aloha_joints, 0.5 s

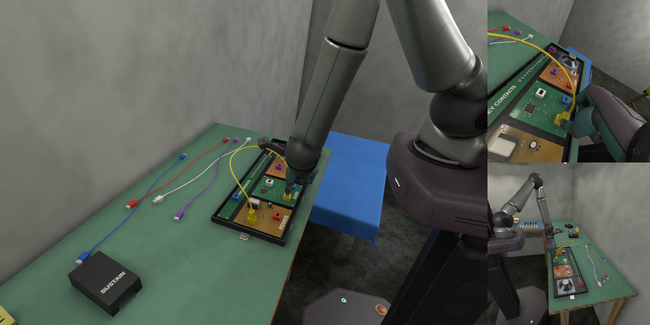R joints -25 49 -11 124 124 -36 -4, 378 -49 57, 14 -8 -99, -23 -97 4, 4, tips 15 32 125, 16 59 126, 7 44 66, -10 42 59, -21 40 53. Torso joints 802. Base. Camera 362 635 557, 19 -82 -53, -97 -25 4
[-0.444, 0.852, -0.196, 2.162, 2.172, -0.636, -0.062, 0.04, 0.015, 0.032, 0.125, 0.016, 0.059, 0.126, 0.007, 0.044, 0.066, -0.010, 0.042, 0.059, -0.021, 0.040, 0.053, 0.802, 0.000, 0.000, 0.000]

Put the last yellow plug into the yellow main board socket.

[-0.447, 0.867, -0.195, 2.153, 2.173, -0.635, -0.050, 0.00, 0.017, 0.043, 0.121, 0.018, 0.048, 0.122, 0.007, 0.045, 0.064, -0.010, 0.043, 0.057, -0.021, 0.041, 0.052, 0.802, 0.000, 0.000, 0.000]
